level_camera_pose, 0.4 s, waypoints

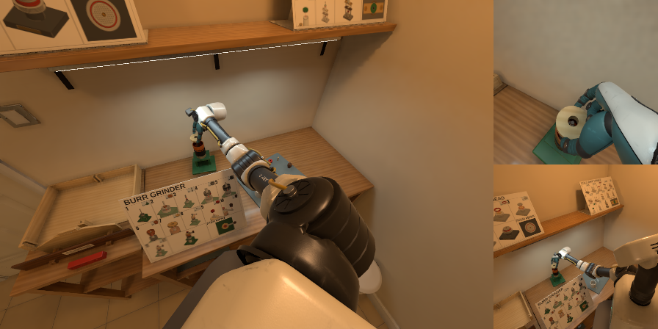R -260 544 666, -37 91 -19, -45 0 89, 36, tips 15 12 124, 15 82 126, 6 45 63, -11 43 56, -22 42 51. Base. Head -55 49. Camera 772, 0 75 66, 100 0 0
R435636416463591481455500589036t500500500i500500500m500500500r500500500l500500500 B500500500 E500500

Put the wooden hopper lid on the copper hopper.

R435640416463591481455500589021t501512499i501489499l501499500
